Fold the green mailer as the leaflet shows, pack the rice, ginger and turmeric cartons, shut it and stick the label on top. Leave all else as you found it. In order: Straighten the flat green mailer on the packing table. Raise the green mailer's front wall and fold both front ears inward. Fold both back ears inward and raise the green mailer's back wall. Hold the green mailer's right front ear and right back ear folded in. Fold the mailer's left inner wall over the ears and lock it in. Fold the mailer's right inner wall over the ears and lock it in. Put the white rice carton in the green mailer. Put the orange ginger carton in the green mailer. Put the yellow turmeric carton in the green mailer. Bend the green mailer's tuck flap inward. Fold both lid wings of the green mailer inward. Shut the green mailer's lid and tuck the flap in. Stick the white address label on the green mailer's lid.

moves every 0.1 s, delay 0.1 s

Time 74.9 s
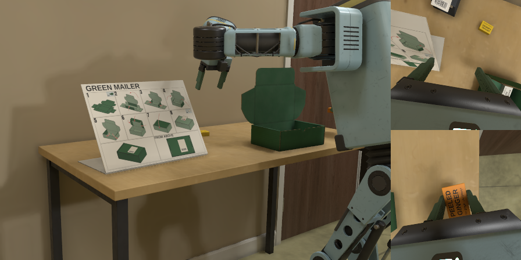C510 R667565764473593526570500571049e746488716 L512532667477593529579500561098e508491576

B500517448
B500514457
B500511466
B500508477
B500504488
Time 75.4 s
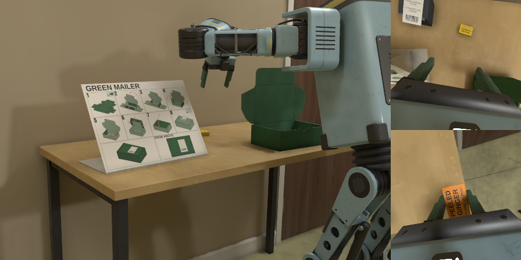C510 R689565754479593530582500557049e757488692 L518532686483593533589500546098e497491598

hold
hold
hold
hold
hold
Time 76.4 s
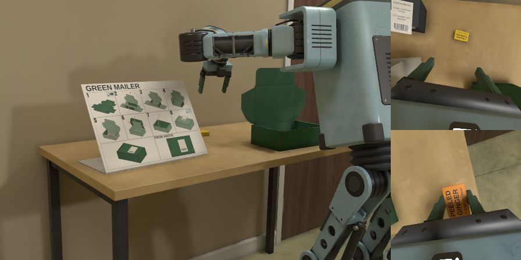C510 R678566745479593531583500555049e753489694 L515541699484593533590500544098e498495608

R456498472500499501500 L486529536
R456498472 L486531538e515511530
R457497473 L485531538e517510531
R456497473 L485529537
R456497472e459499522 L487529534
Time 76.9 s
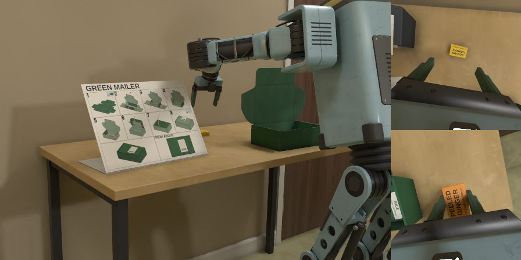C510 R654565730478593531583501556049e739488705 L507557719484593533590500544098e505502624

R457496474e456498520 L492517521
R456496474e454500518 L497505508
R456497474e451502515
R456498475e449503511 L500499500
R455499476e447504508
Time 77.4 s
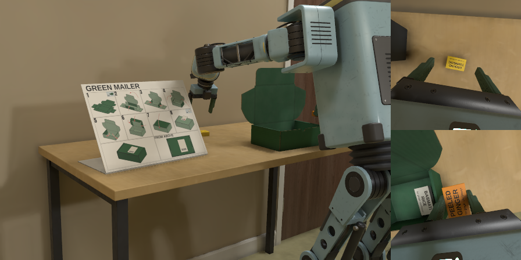C510 R631563715478593531583501556049e714488715 L503565728484593533590500544098e511505633

R454499477e445504504
R453501477501500500500e445505501 L500501500
R453500479e446505497
R452502480e448506493
R453503482500499500500e450507490
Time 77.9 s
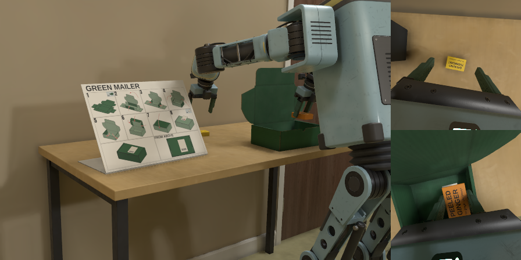C510 R605563702478593531583501556049e684490716 L503565728484593533590500544098e511505633

R451504483e450508487
R455506485e455509485
R472503491
R491500497
hold
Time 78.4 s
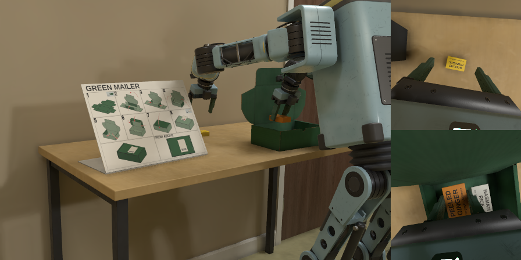C510 R583565693479593530583500556049e661494709 L503565728484593534590500544098e511505633

R501500501
R500503501501500500500
R500520500
R500537500
R500543500
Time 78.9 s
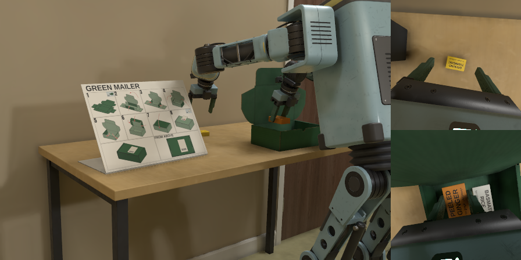C510 R583568693479593531583500556049e661496709 L503565728484593533590500544098e511505633

R500539500e496521494
R500531499
R500521500500500500515
R501512500
hold
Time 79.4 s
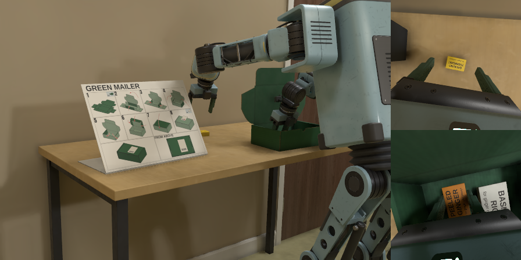C510 R583587693479593531583500556054e659508706 L503565728484593533590500544098e511505633

R500500500
hold
hold
R500478500 L502519501
R500455500e504472508 L504538502
R500446501e504465508 L504543502
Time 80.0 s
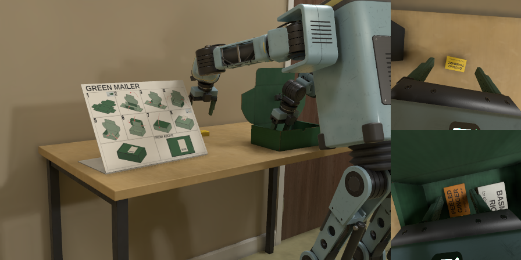C510 R583582693479593531583500556064e660506707 L504570728484593533590500544098e512507633

R500451500e504469506 L502536502
R500469500 L501532500
L501528499
L500516500
L500505501
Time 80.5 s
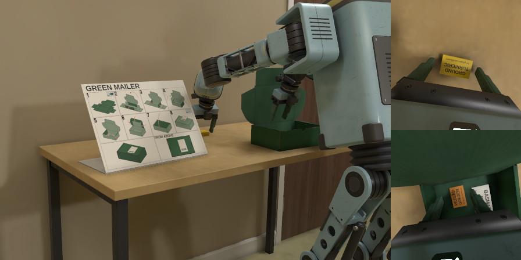C510 R583565693479593531583500556064e661494709 L504588729484593533590500544098e517516636

hold
R500500499 L500500500500500500467
hold
hold
hold
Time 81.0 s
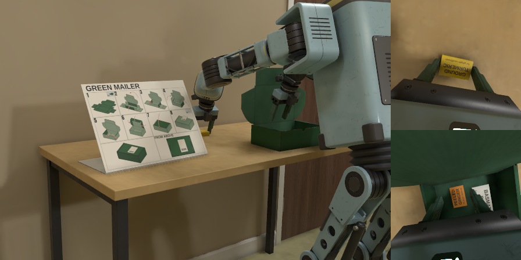C510 R583565693479593531583500556064e661494709 L505589729484593533590500544070e518517637

hold
hold
L500497500
L500483500
L500466500
L500454500e487476494
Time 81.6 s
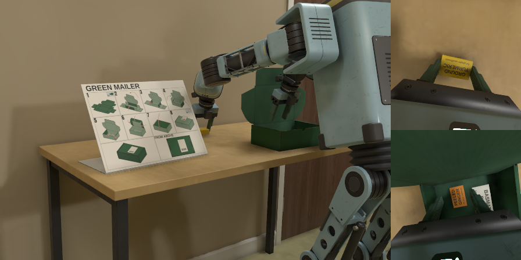C510 R583565693479593531583500556064e661494709 L505584729484593534590500544068e517515636

L500454500e489476496
L500470500e494485498
hold
hold
hold
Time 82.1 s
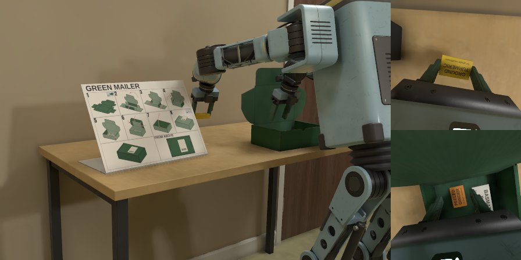C510 R583565693479593531583500556064e661494709 L505569729484593533590500544068e512507634

R519497510497499498497 L506487492501501500500
R539494519495498496492 L512473483501503500500
R548492523494498496500e550489515 L514466479500503500500
R547492522494498496500e549488511 L516469479499503500500
R546492523494498495500e549489508 L515469479499503500500
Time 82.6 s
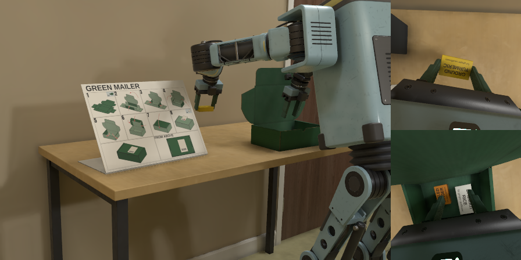C510 R598563701482595524581500559056e675492714 L509558722485592535591500541068e508503628

R546493522494498495494e548492505 L513473480499503499500
R546493522494498495500e547492502 L508482488
R547493522494497495500e546493499 L503493495500501500500
R547493523494497495500e545493496
R546493523494498495494e541494494
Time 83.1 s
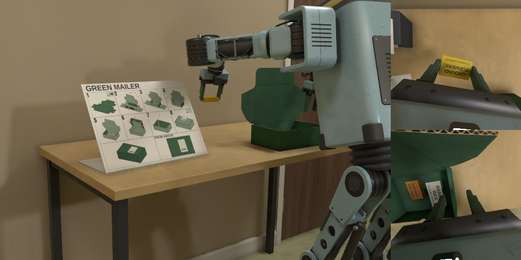C510 R623559714490599513578500563050e701487717 L514548715486593535593500537068e503498621

R546492523494498495500e539494492
R546493522494498495500
R546492523495498495500
R543493521495498495500
R527495513
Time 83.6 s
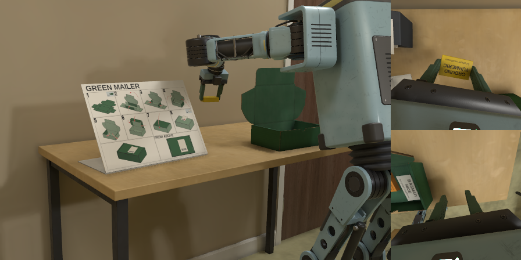C510 R648554726498600502575500566044e722485712 L514548715486593535593500537068e503498621

R509498505499500498500
hold
hold
hold
hold
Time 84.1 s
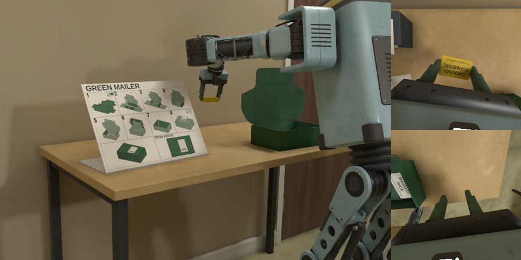C510 R653554729500600500575500566044e726484711 L514548715486593535593500537068e503498621

hold
L501499501
hold
hold
hold
B497498505
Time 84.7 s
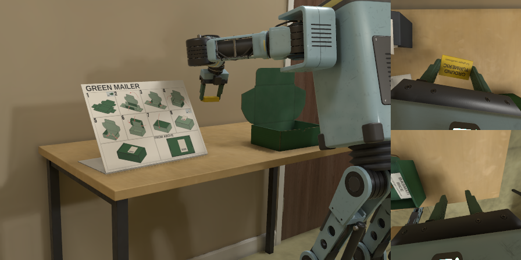C510 R653554729500600500575500566044e726484711 L514548716486593535593500537068e504498622

B489491519
B479482537
B471475550
B467471556
L501499499 B468473553
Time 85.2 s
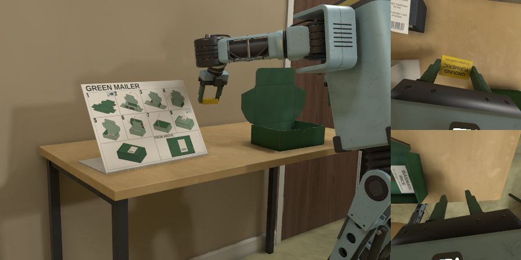C510 R649554723500600500567500575044e724484714 L513548694482593533588500548068e511498604

R500501501 B476480542
B486488525
hold
hold
hold
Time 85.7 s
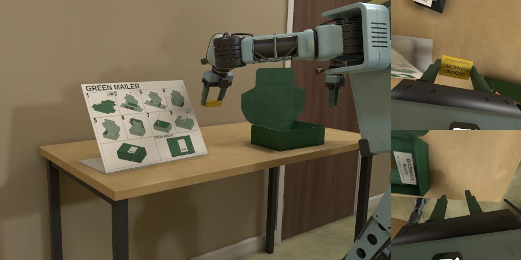C510 R647554718500600500558500581044e722484717 L515548675478593531582500557068e525498580

hold
hold
hold
hold
hold
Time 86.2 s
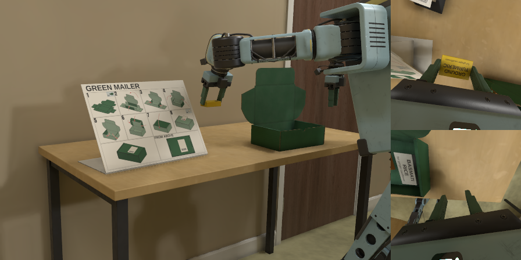C510 R646554718500600500558500581044e722484717 L514548675479593531582500557068e524498581

L520503491
L540506482500501500500
L550507480
L550508484500501500500
L551509491
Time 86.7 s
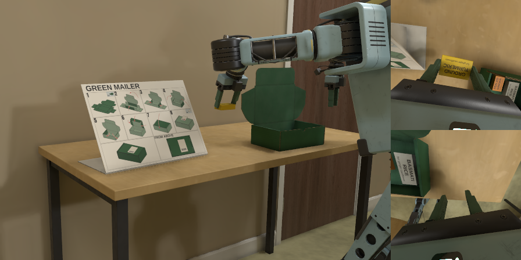C510 R646554718500600500558500581044e722484717 L531550669479592532583500556068e524500577

L553510496500501500500e504505515
L552510501e506505523
L552510505500500500500
L551512508
L550511511
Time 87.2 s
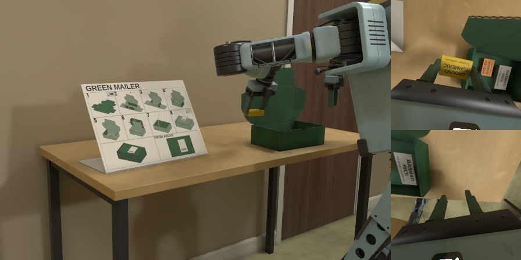C510 R646554718500600500558500581044e722485717 L559556669479592532583500556068e526504586

L550513512
L551514513500499500500e524512540
L551515512e526511539
L547514510
L529510505
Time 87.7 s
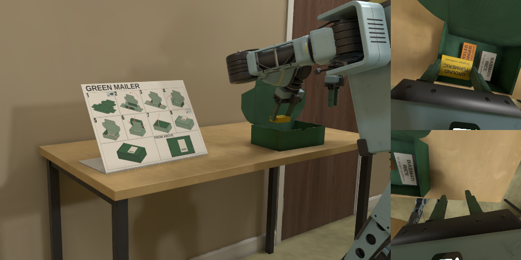C510 R646554719500600500558500581044e722484717 L586564676478593531582500557068e537511607

L509502502500500499500
L500500500
hold
hold
hold
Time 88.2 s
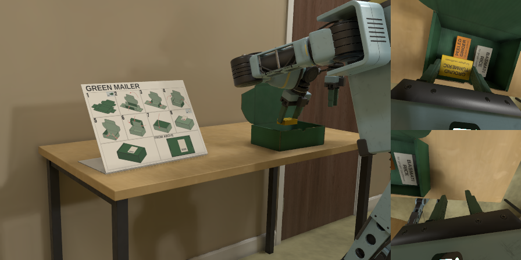C510 R646554718500600500558500581044e722484717 L590565677479593531582500557068e542514611

L500519500
L499538499
L499545499e506520495
L500540500e506516497
L500531500
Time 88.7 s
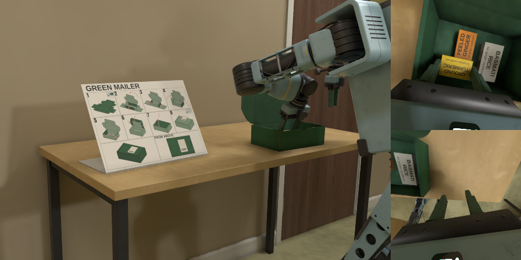C510 R646554718500600500558500581044e722484717 L590580677479593531582500557068e543520610

L500522499500500500516
L499513500
hold
hold
L501499500
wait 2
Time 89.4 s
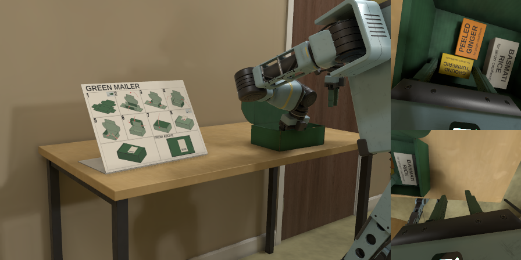C510 R646554718500600500558500581044e722484717 L590588677479593531582500557084e545524609

hold
R493493506503489505503 L500478500
R485487511506477510500 L500455500
R483484513506473513500 L500446500e492473507
R483485512504473513503 L500448500499502500496e492471507
R483485514503473514500 L498449504497512499500e490469502
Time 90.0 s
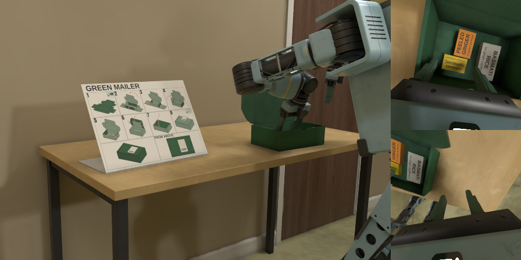C510 R641549722487599505535500594047e725484717 L591573677479593531582500557084e542518610

R482484513502473514500 L497450506494523498496e489467498
R482485513501473514500 L497450506493528498500e490467498
R482485513499473514500 L498450506493528498496e493468500
R483485514498473514500 L499451507493528499500
R483484514497472514500 L498449509493529500496
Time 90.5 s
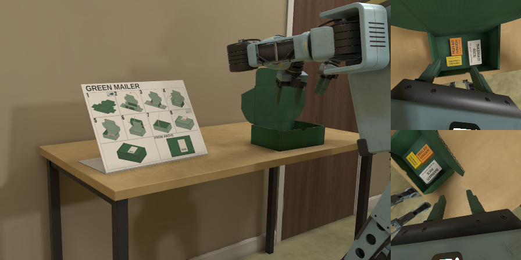C510 R632541729462592493485501599050e728486716 L589545679493596528598501521072e537500611

R483485514495472514500 L497451510492530500500
R483486513494474512500 L495452512492530501496
R489492507496484508500 L493456515493530502500
R496497502 L491460518493531503496
L487467523493532503500e521474520
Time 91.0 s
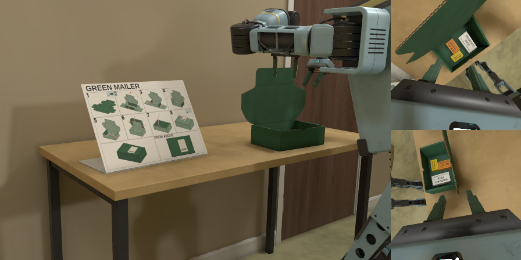C510 R624533735450580466444501583050e719492718 L587519685504599515594502467064e541485616

L483473528493531504496e525469519
L479483531494529505500e529474521
L477489534495527504500e533483522
L483496524497519503500
L492499510
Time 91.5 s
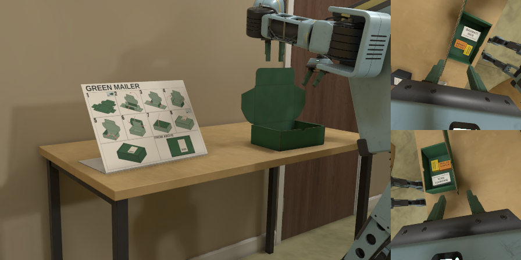C510 R624533735450580466444500583050e719492718 L577507700502600501562499422056e555472628

L497500501500502501500
hold
hold
L500501501
hold
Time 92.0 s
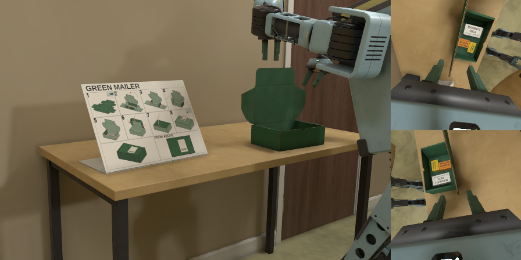C510 R624533735450580466444500583050e719492718 L575506702500600499556499417056e558472630

hold
L499501500
hold
hold
hold
R492513495e494502501 L499518502500500500497
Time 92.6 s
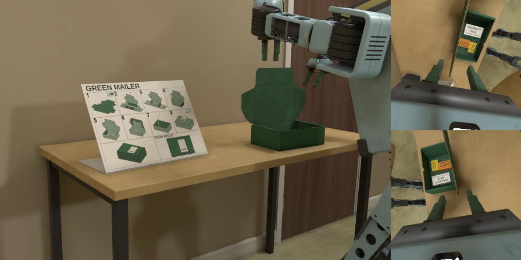C510 R624533735450580466444500583050e719492718 L575506702500600500556500417056e558472630

R483526490500500500494 L498536503500500500492
R480533487 L499545502500500500500
R482528488500500500460 L499537500501500500460
R490517492501500500460 L501523499500500500460
R497505497501500500470 L501507499500500500466
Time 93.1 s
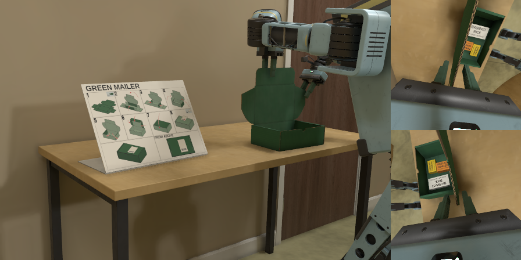C510 R616546730450580466444501583023e714497718 L575524703500600500556500417027e555481629

R501500500500500500500
hold
hold
L499500500502500501500
L501501498509499506500
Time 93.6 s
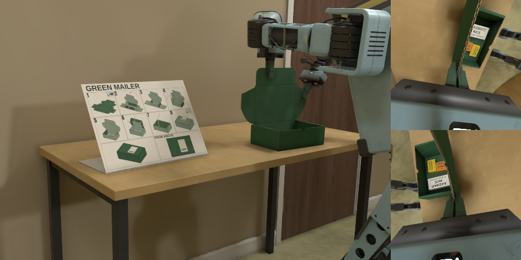C510 R616546730450580466444500583002e713497718 L575524703500600500556500417002e555482629

R501500499 L502501495516499511500e478496481
R501500498 L503502493521499514500e476495478
L503503494523499516500
L502504494525499518500
L502505495526499519500
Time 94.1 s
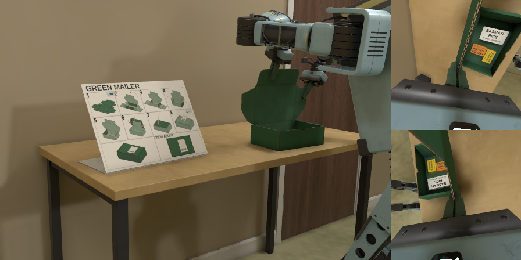C510 R616546730450580467444499583002e714497718 L577525700479592533551539424002e545481620

L501506496526499519500
L501507496526498519500
L500507497526498519500
L500507498525498519500
L500508498525498518500e510515512
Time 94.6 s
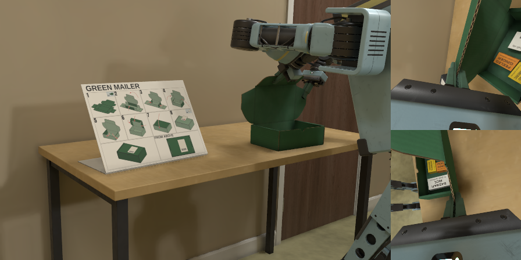C510 R616546730450580467444499583002e714497718 L579528697454554571530584456002e541485616

L499508499526498518500
L499508500526498518500
L499508500526498518500
L498507501526497518500e517534512
L498507501526497518500e514545505
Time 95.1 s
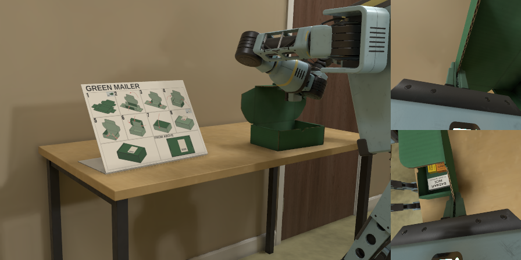C510 R616546730450580467444500583002e714497718 L580532696445498584500600502002e546496622

L499505500518497513525e508542497
L500501498502497503500e498525490
L505496490488498493532e490513485
L516491475478499486500e487508484
L518489468475500481509
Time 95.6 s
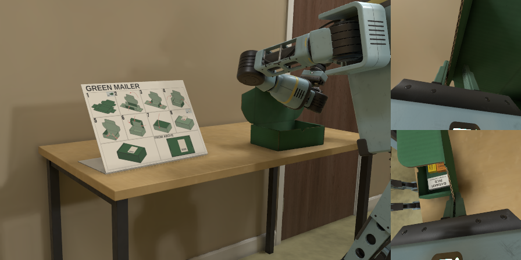C510 R616546730450580467444500583002e714497718 L581532693444488582493599510037e547511619

L508492472479503478500
L496496479484505474500
L487499486488506472500
L483500489489507470503e469491453
L483501489490507469500e470487447
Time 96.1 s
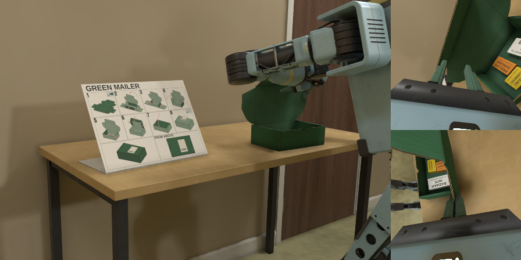C510 R616546730451580466444500583002e714497718 L582529681459538583537590477046e536511605

L483500488490507469500
L484499487490507470500
L485499487490507470505
L486497487490508469500
L486497487490508470500
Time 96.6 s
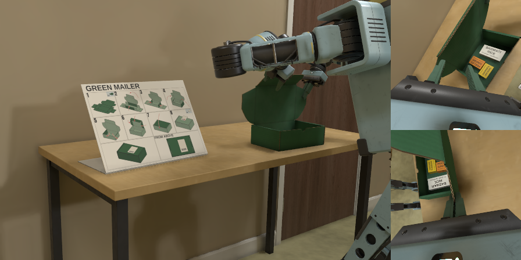C510 R616546730451580466444500583002e713497718 L573528674500565576574551456051e525504577

L486495488490507470500e497498467
L485496490490507473500e501510480
L480500495490509479500e502514494
L474504503490513487500
L467509514490516497500
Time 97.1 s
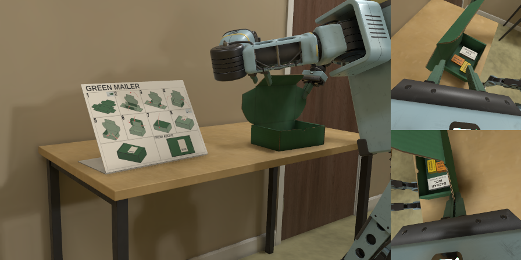C510 R616546730451580466444500583002e714497718 L563527670541568561580506440051e524505562

L462512521491518505500
L460515523491519508500
L464514520493517508500
L479509511496510506500
L493504503
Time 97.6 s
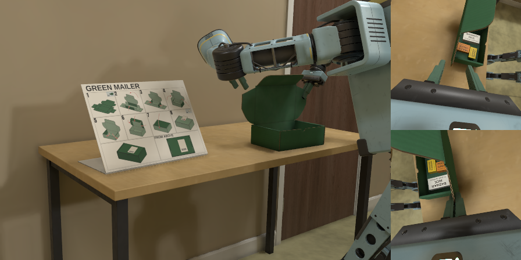C510 R616546730451580466444500583002e713497718 L543533680551578535557500418051e526505584

hold
L500500500
L502503502499500500494
L509514506
L516526510
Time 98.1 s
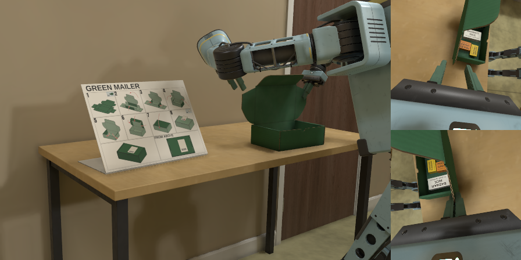C510 R616546730451580466444500583002e714497718 L543534680550580534556500417045e527505586

L519531512
L518528512500500501460e505510508
L510517507501500501460e503504504
L503505502501500500470
hold
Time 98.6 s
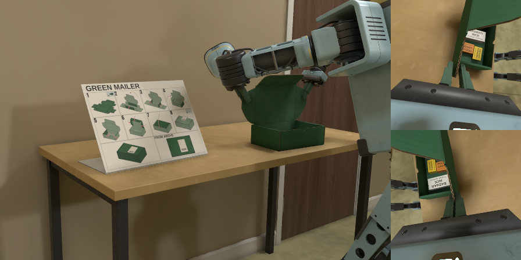C510 R616546730451580466444500583002e714497718 L551546685549580534556500417009e529510590

R500501500
hold
R501500499500503500500 L501500499499497500500
R502500496499514500500 L503500497499486500500
R503500492499525500500 L506500494498475500500
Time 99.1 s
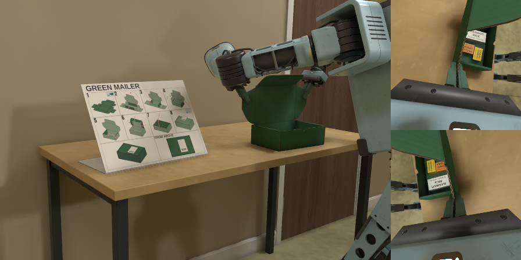C510 R616546729449580468448501585002e714497718 L551546685548580536560500420002e529510589

R503500489499529500500e524488498 L508500493497471499500
R502500489498529499500e518485498 L509500494497470499500
R500499490499528499500 L508500496497471500500
R499499490499527499500 L509500497497473500500
R498499489500526499500e500499500 L509500498498473501500
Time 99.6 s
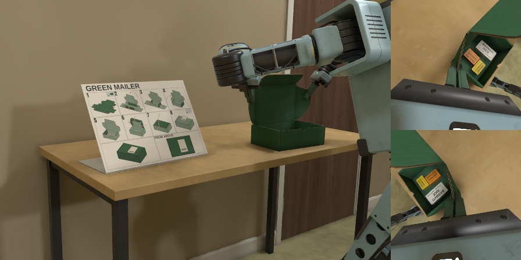C510 R617546725441581497498503600002e725491717 L555546682525580554592498461002e526510577

R497499488501527500500e496512501 L510500498498472501500
R495499489501528500500e489516502 L511500499498472501500
R494499490501529500500 L512501500498471501500
R493499490501530500500 L512500502498470501500
R492500490502529500500 L512501502499470502500
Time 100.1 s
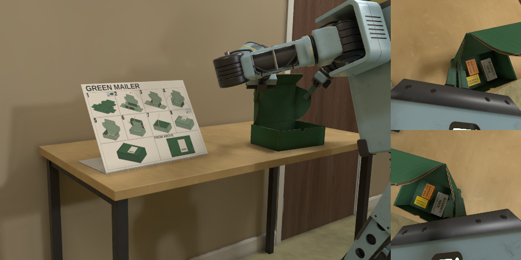C510 R616546719449582527550502587002e721495717 L561546681493581559599498514002e527512581

R492500490503529502500 L512502502501471502500
R492501489505529503500e459507500 L513503502503472503500e518509535
R495503488508525506500e462510498 L514505499507475505500e518511529
R499506485512519509500e471516496 L514508494511481507500
R504511483517511513500e482523495 L514513488517489511500
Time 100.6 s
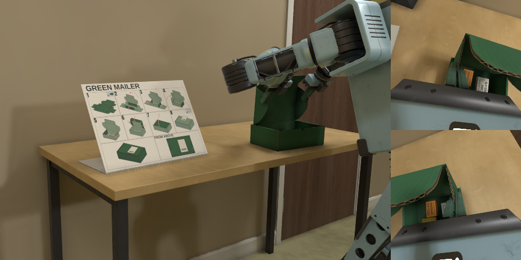C510 R614548713466575557586501550002e702499717 L567547681459574554579498562002e535517598

R508515482522503515500e491527494 L513516484521497515500
R510518482525498516500e494530492 L511520483522501518500
R510520483525497516500e492532490 L510522484523502519521
R507516486519497512500e492525491 L509520486516502515500
R503507492509498506500 L508515488506502508500
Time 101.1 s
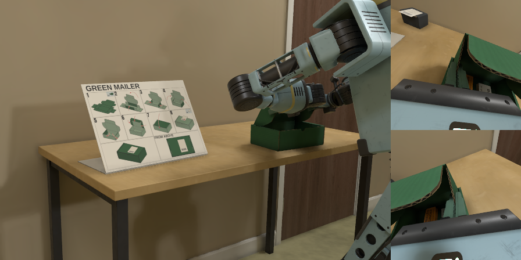C510 R619557704453534582588506548002e696514714 L574557673442534574577493563011e539530594

L509513487500502504500
L512518481498504503500
L504516477498504503500
L489511475498504503500e486493476
L473503476497503501500e477481468
